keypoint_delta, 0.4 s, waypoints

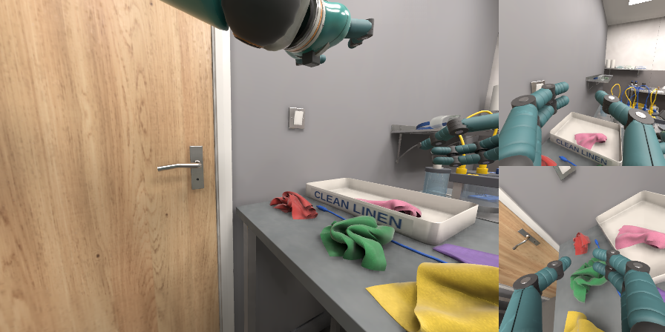R 358 15 324, -44 40 80, 86 42 27, 32, tips 0 -25 146, 12 24 146, -12 24 147. L 161 -175 346, 64 -20 74, 76 1 -65, 39, tips 0 29 145, 12 -27 147, -12 -27 147. Base. Camera 243, 0 14 99, 100 0 0

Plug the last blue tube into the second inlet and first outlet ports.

R536531495484560445492556455t500499500i500500500m500500500 L500499500504502499497501504t500500500i500500500m500500500 B500500500
